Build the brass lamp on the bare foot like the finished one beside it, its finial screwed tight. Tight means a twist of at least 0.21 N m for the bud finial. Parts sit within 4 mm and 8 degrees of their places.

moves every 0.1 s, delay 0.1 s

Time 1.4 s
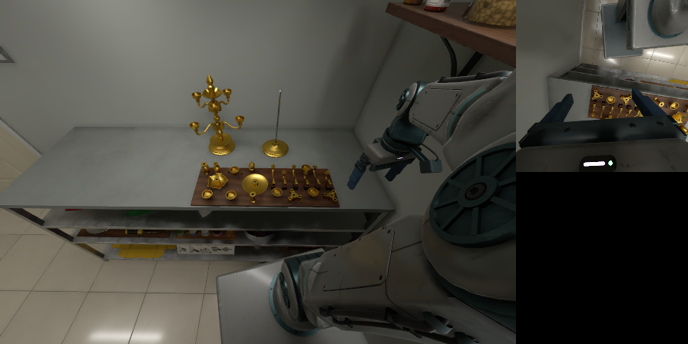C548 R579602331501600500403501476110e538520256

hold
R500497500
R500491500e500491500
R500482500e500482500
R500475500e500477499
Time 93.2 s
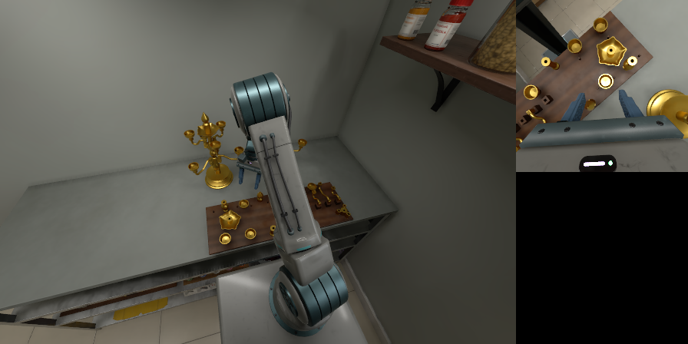C548 R489662372482592466412500548062e501545331

R491519489502532499500
R492520489502531499500
R491524489501531498500
R491527490501529498500
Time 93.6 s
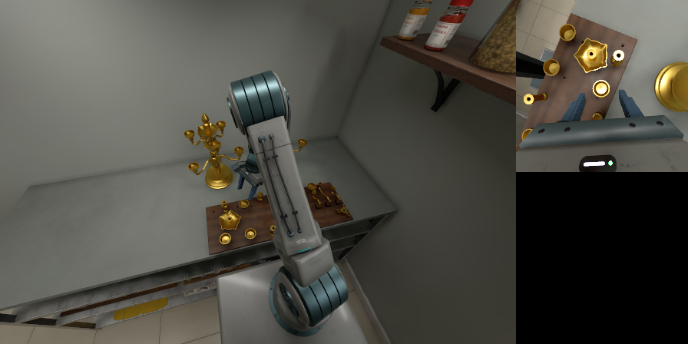C548 R486670368472593477438500578062e500544330

R494528492501522498500
R497524495501513499500
R499516498500506500500
R499509500
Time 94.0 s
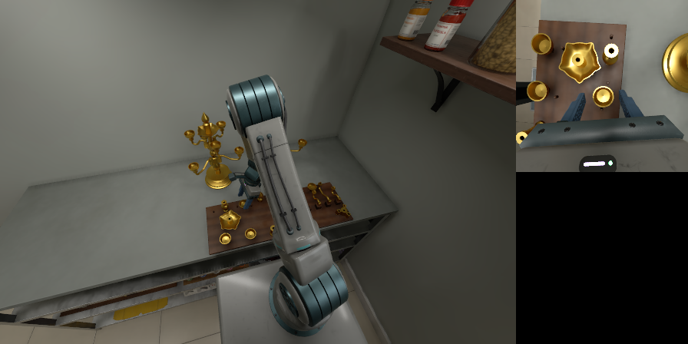C548 R484681365469594487462500592062e499547333

hold
R500501500
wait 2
R501507501
R501513501
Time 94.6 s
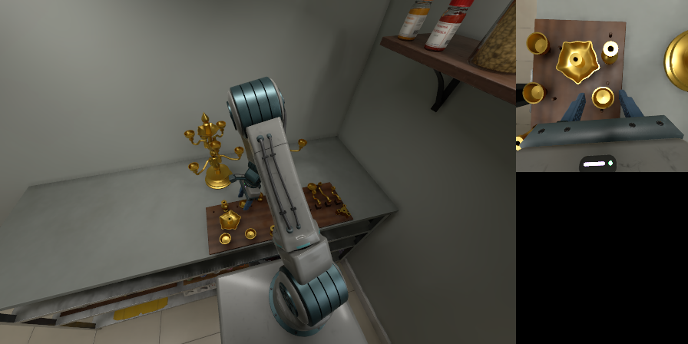C548 R483682365468594487462500593062e499548335

R501515501
R500512500
R500507500
hold
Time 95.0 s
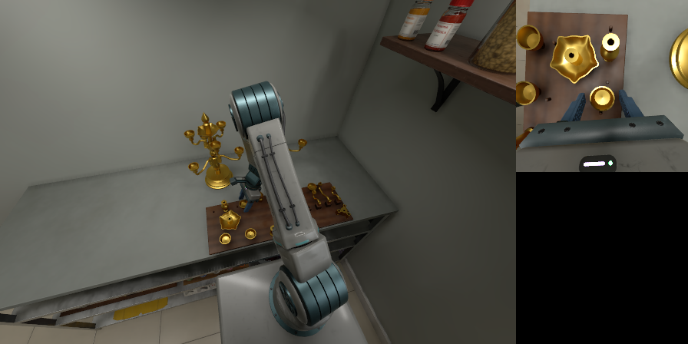C548 R484688366468594487462500592062e499552338

hold
R501500500500500500460
R500500500500500500460
R500500500500500500460
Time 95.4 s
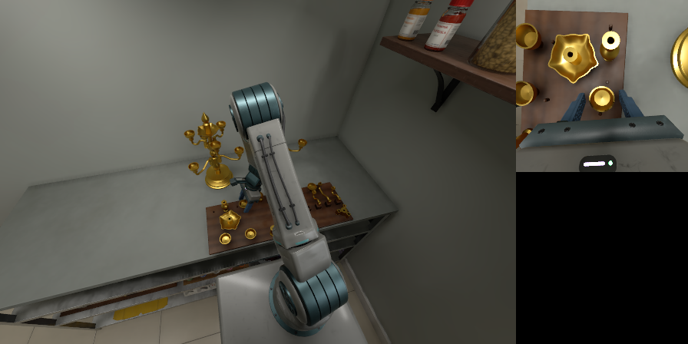C548 R484688366468594487462500592060e500552338

R500500499500500500490
R500500499500500500490
R500500500500500500490
hold
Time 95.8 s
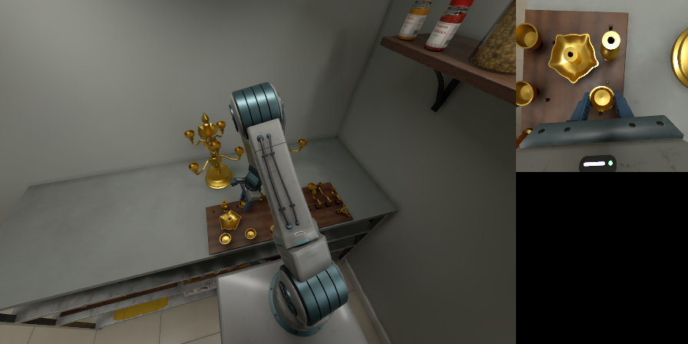C548 R484688366468594487462500592042e500552338

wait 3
R500491500
R501480500
R504465503
R507455506
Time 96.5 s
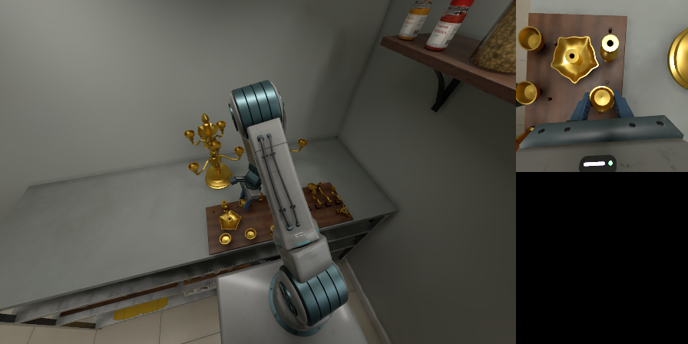C548 R484683366468594487462500593042e500547333

R513451512
R519453517
R525456522e510486485
R528459526
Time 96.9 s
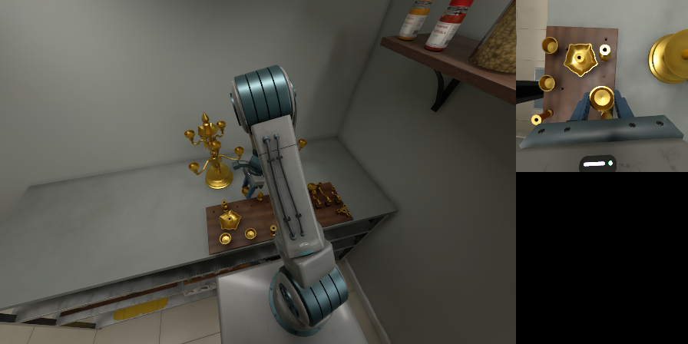C548 R490663372468594487462500593042e504538324

R529462529
R530465532
R529469535
R529473538
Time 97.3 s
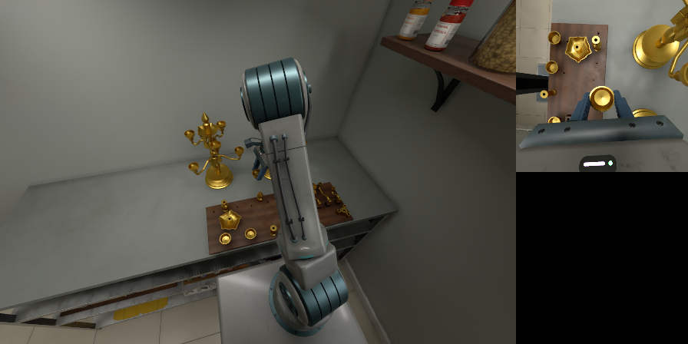C548 R502647384469594487462500593042e509537325

R528479540
R526485539
R521496529
R514506519
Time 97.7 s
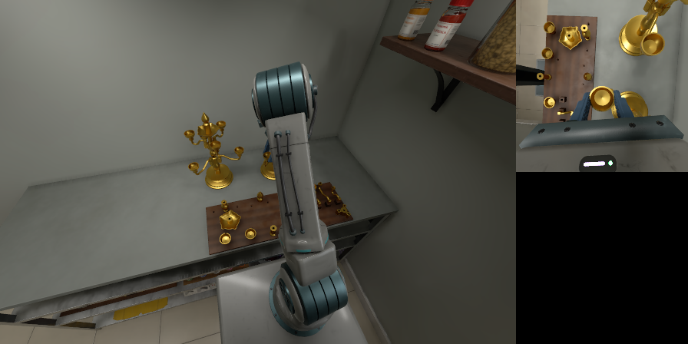C548 R512640398469594486462501593042e512541331

R506510509
R502508503
hold
hold
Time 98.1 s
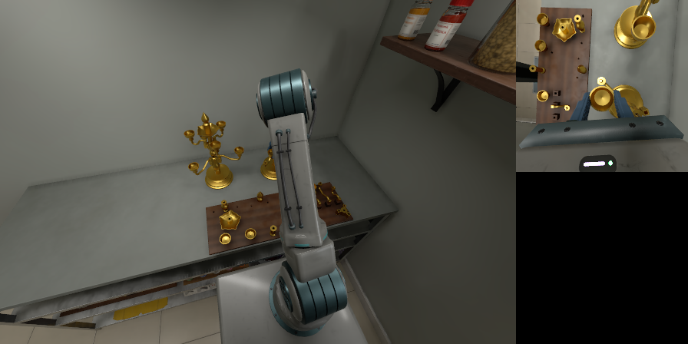C548 R516643403469594487462501593042e514545336

R499500500
hold
hold
hold
R493501497
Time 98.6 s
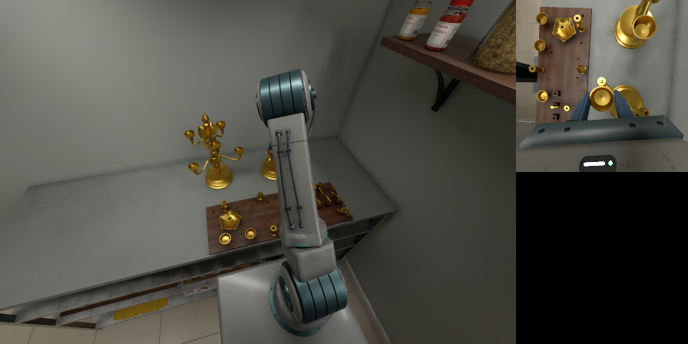C548 R516643403469594487462500593042e514545336

R486502493
R481503492
R483504492
R490506496
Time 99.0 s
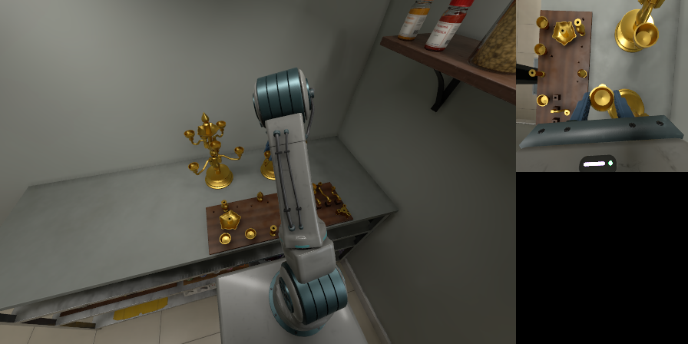C548 R510644400469594487462500593042e511544334

R496507498
R500508500
R501507500
hold
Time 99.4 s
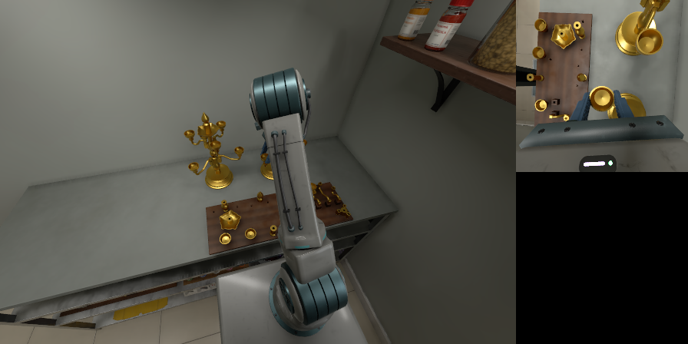C548 R508647399469594487462500593042e510544334

R500501500
hold
hold
R500501500
R502502500
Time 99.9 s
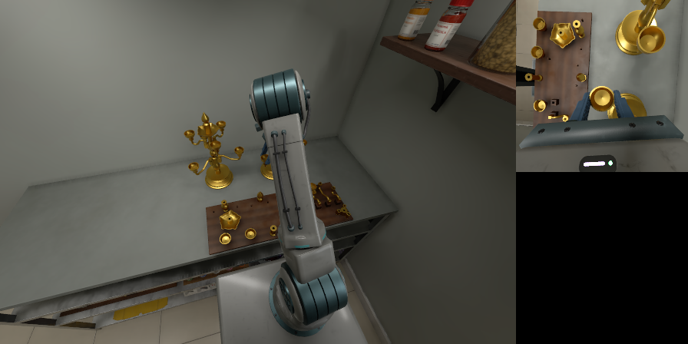C548 R508648399469594487462500593042e510545335

R509502497
R517501493
R525500492
R530499493
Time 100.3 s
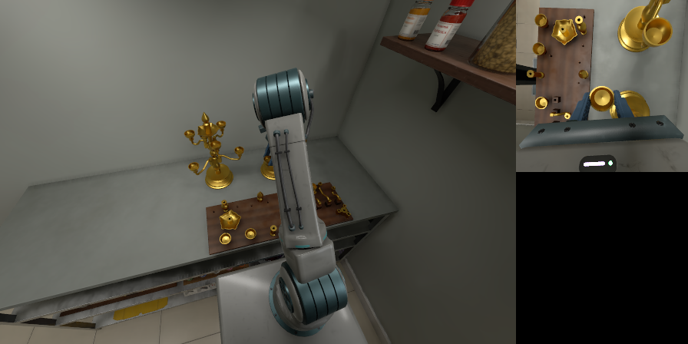C548 R513648398468594487462500593042e512544335

R532499497
R532500500e511503505
R532501504e510506508
R531500507
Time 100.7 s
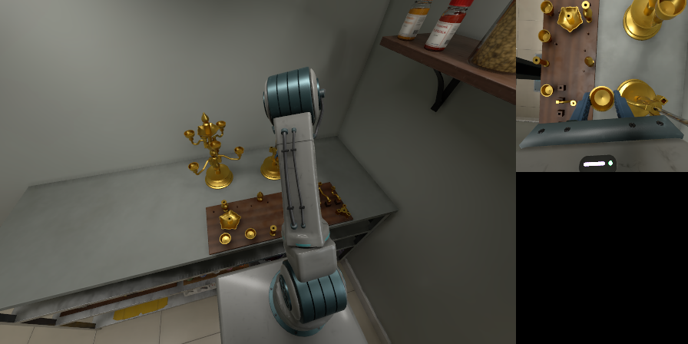C548 R526648397468594487462500593042e517544336

R530500510
R529500513
R528500517501500500500
R526500520
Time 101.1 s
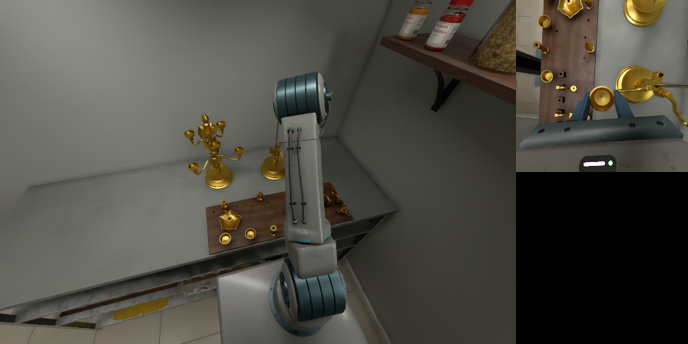C548 R540648402469594487462500593042e524549341

R523501522
R520501524
R517500527
R514500528
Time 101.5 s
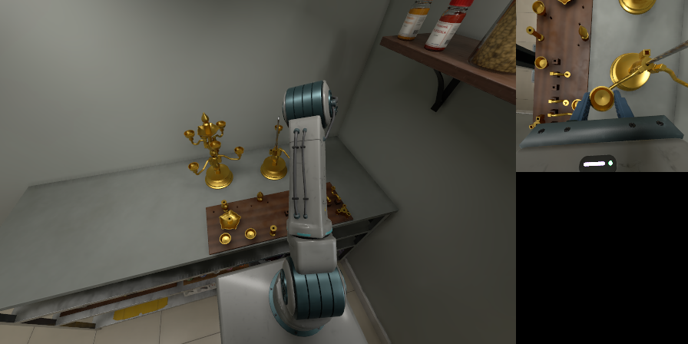C548 R549648412469594487462500592042e530557348

R510501525
R506501519500500500514
R502500511
R500500504
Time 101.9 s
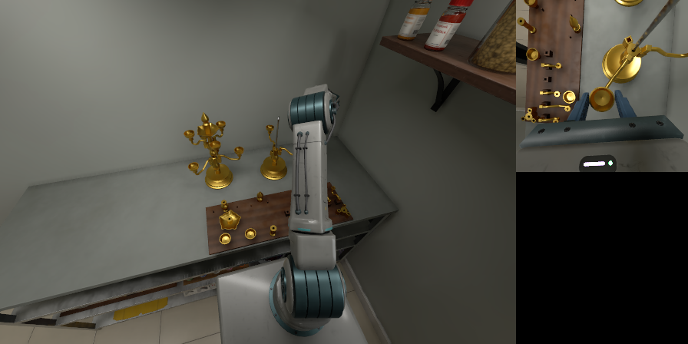C548 R552648419469594486462501592056e533564353

hold
hold
hold
R503491501
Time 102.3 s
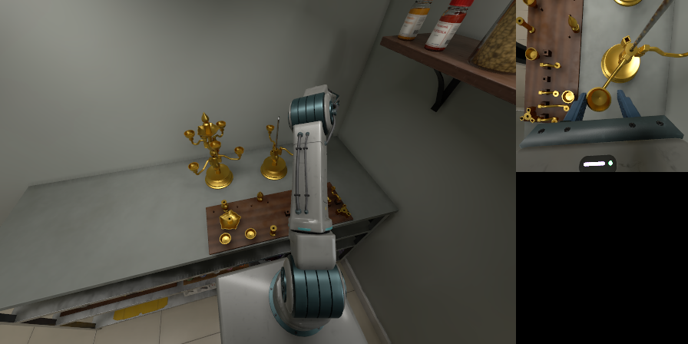C548 R552648420469594487462501592056e533564353

R509482501500498501500
R520478494500491502500
R530483485499483503500
R533495475497476504500
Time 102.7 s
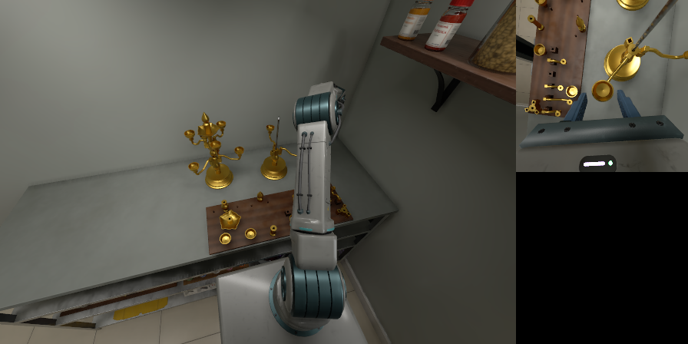C548 R557642418468593484454500589056e536563352

R531509468496472505474
R525519464496470505500
R521522462496470504500e503502501
R518523460495470503500e498501501
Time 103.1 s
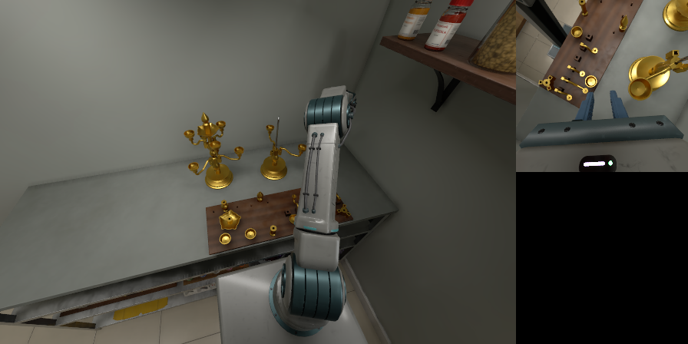C548 R570647403473590465420500560030e543565352

R516524460494470503500e495500501
R516526460494470502500
R515527459494470502500
R514529459494470501500
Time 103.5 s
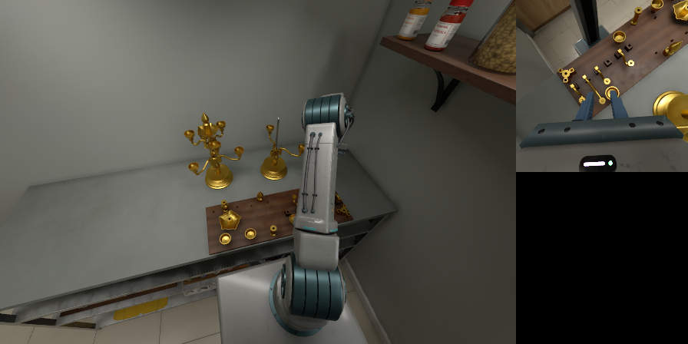C548 R577658386488585449402500522030e541564352

R514531460494470500500
R513536464494472499500
R511539469495476499500
R507534480497485500500
